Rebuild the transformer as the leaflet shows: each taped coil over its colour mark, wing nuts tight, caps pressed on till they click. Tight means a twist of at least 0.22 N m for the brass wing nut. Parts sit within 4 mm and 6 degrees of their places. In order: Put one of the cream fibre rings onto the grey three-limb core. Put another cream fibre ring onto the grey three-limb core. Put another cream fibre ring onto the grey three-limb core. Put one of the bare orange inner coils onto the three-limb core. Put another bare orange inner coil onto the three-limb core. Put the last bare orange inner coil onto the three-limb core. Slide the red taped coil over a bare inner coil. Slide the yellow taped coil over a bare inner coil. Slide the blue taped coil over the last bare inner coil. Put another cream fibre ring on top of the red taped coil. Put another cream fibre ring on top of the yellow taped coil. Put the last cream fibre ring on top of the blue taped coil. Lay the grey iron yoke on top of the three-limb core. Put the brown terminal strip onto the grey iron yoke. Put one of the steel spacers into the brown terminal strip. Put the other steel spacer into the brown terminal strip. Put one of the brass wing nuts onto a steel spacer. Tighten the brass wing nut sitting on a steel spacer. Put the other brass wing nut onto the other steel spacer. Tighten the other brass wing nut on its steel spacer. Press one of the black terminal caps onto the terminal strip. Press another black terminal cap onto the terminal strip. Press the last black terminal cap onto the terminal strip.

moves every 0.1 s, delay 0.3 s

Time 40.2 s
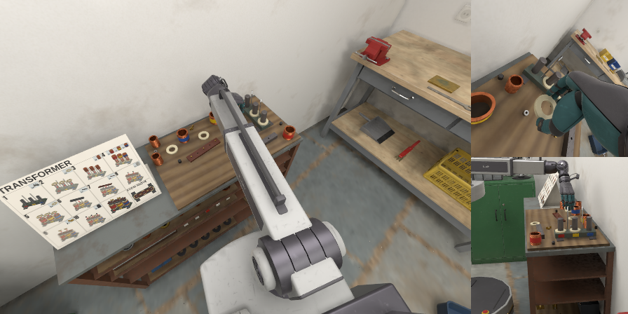C555 R497670445500600499577501564051t515514622i521580623m504581624r488575619l473576607e488617405

R528481547
R525496535
R520512523501499499500
R512525511
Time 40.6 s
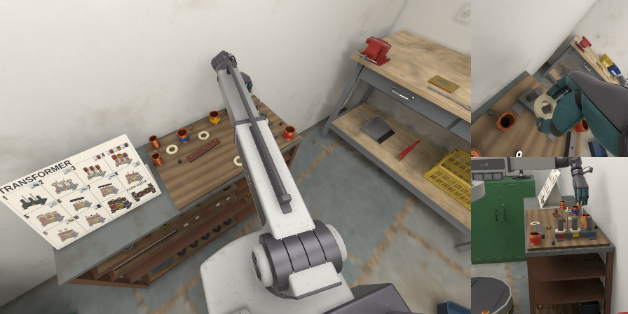C555 R507660468499600499577501564051t515514622i521580623m504581624r488575619l473576607e496609427

R504531503
R500527500
R499519499
R500509500
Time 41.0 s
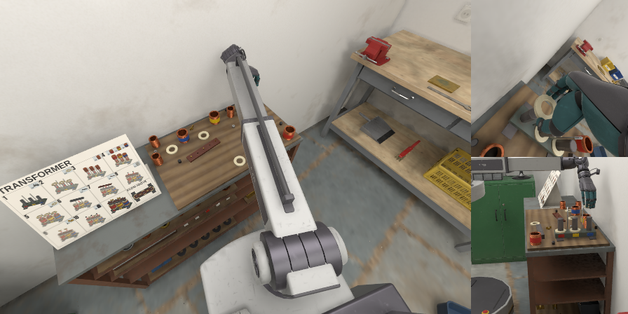C555 R514666477500600500577500564051t515514622i521580623m504581624r488575619l473576607e501617432

R500503500
hold
hold
hold
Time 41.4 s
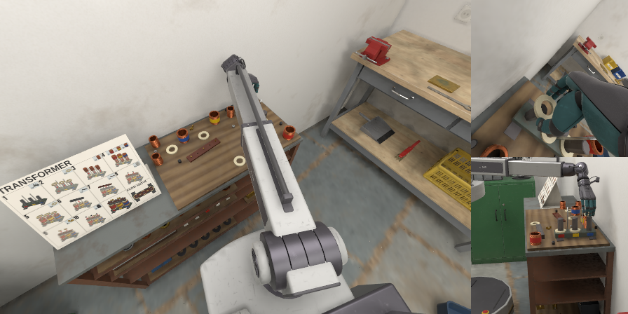C555 R514673477500600500577500564051t515514622i521580623m504581624r488575619l473576607e501621432

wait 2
R500504500
R499507500
R499508501
R500508501
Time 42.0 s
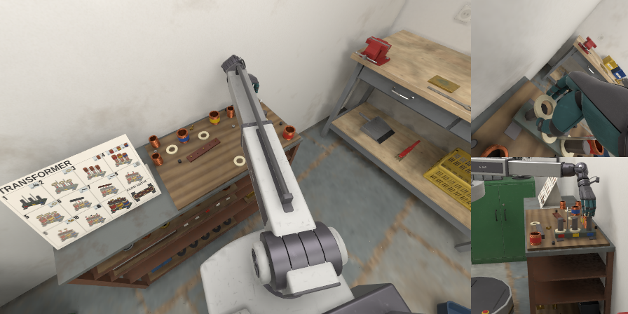C555 R513674477500600500577500564051t515514622i521580623m504581624r488575619l473576607e500622432

R500511500
R500514500
R500513500
R500509500
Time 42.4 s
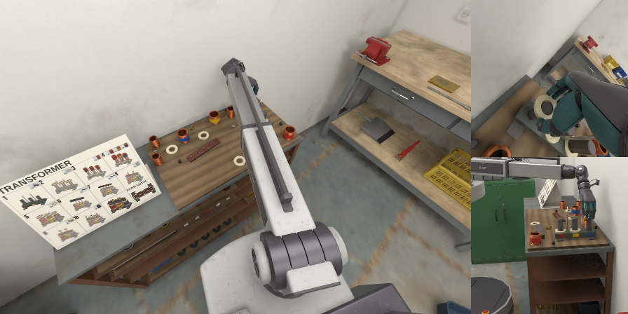C555 R513678477500600500577500564051t515514622i521580623m504581624r488575619l473576607e500626432

R500504501
R500501501
hold
hold
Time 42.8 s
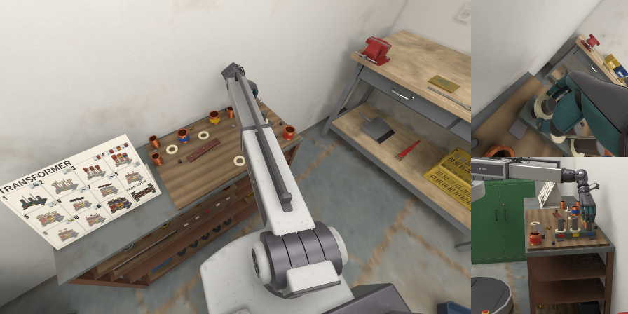C555 R513682477500600500577500564051t515514622i521580623m504581624r488575619l473576607e500629432

Rt500501500i500499500m500499500
R501499500t500499500i500499500m500499500
Ri500501500m500501500r500501500l500501500
R500497500
R499488500t500499500i500502500m500502500r500502500l500502500
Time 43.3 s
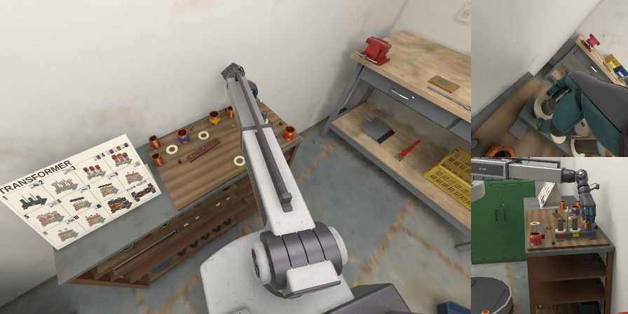C555 R513682477500600500577500564052t515514622i521581623m504581624r488575619l473576607e500629432

R498477499i500502500m500502500r500502500l500502500
R494466496500499500500t500495500i500505500m500505500r500507500l500505499
R487459493500498500500t500496500i500504500m500504500r500510500l500506499
R473463486499497500500m500502499l500508498
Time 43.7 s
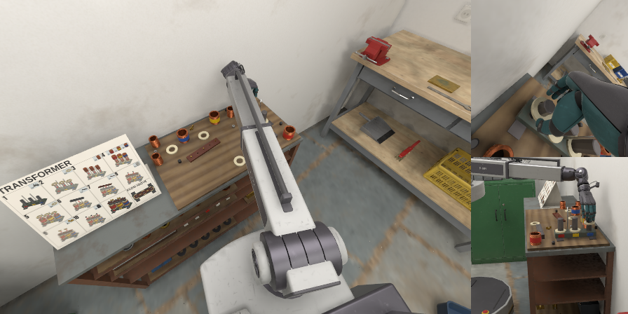C555 R513676477500600500577499564055t515512622i521582623m504583624r488576619l473578607e500624432

R463474480499496501500l500507498
R462498480500496501500r500502500l500504499
R468520483500497500500
R479530489499497500500
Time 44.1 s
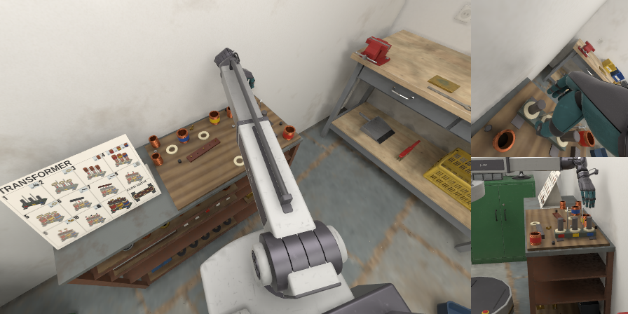C555 R501661470500600500574500568063t515508622i521586623m504586623r488586619l473586605e491611425

R489530494t500501500
R496524498
R499517500500499500500
R500509500
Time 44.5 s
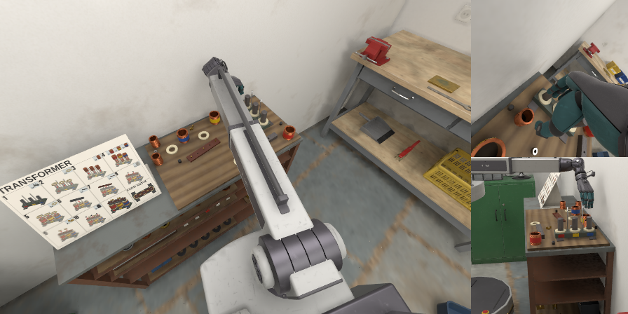C555 R492672465500600500571500571063t515509622i521586623m504586623r488586619l473587605e484620419

hold
hold
hold
hold
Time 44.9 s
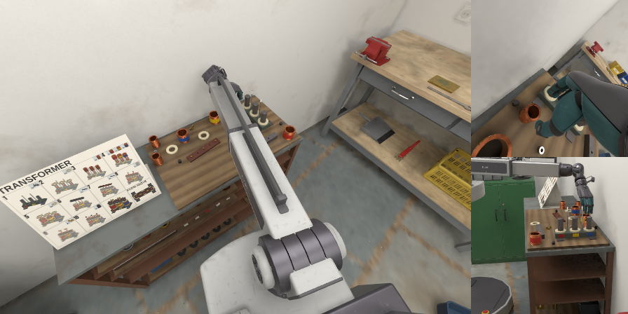C555 R491676464500600500570500571062t515509622i521586623m504586623r488586619l473587605e483624419

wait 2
R499509501t500503500i500496500m500497500r500497500l500497501
R498518502t500505499i499497500m500499500
R498524503t501515498i499492500m500496500r500497500
R498525503t500501500i500499500m500498500
R499521502t500504500i500496500m500497500
R500517501t501511498i500492499m500495499
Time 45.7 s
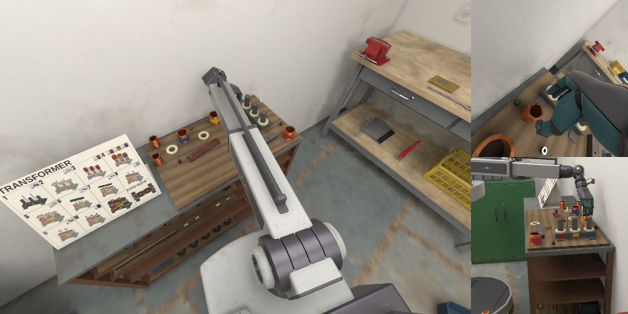C555 R491682465500600500570500571056t515513622i521583623m504585623r488584619l472585606e483630420

R500512501t500496500i500502500m499500500
R500508500m500501500
Rt499489501
Rt500495501
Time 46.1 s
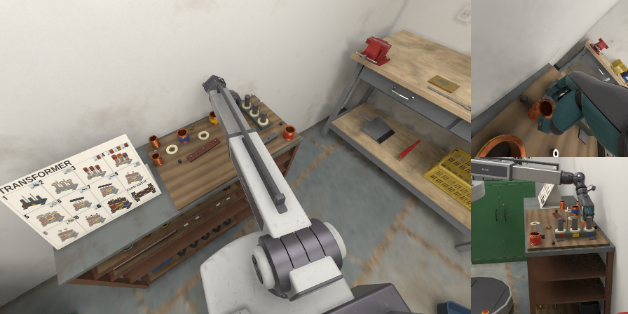C555 R490691465500600500570500571041t516522621i521576623m504580622r488583619l472584606e482637421

hold
hold
Rt500502500i500499500m500499501r500498500l500499500
Rt500506500i500496500m500495501r500495500l500495501
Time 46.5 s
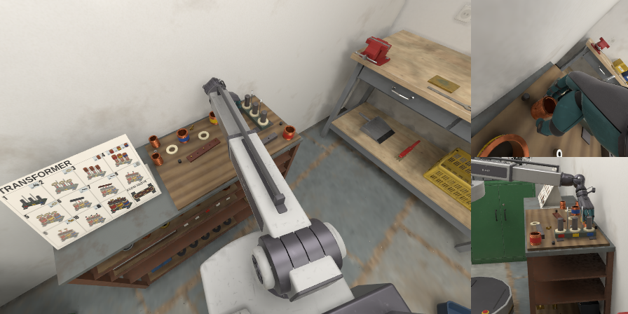C555 R490692465500600500570500571055t515512622i521583623m504582623r488583619l473584606e482638420

Rt500509500i500492500m500492500r500492500l500492502
Rt500511500i500490500m500490500r500490500l500493502
Ri500490500m500494500r500495500l500493501
Ri500495500m500500499r500495500l500496500
Rt500496499m500498499r500495500l500495500
Rt500503498i500494499m500495499r500494500l500495500
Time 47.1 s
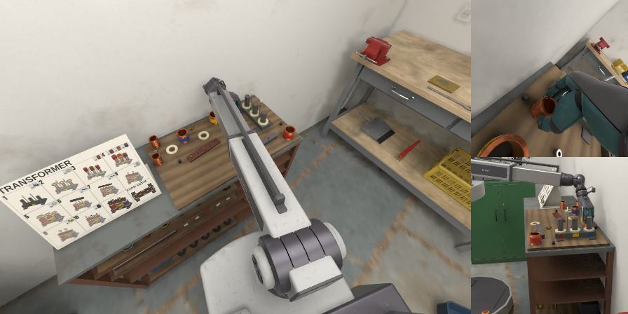C555 R490692465500600500570500571038t515521623i521574623m504575623r488574619l472577607e482638420

Rt501510497i500491499m500493499
Rt501509497i500495499m500496499
Rt501513497i500492499m500494499r500497500l500497500
Rm500493499r500495500l500495500
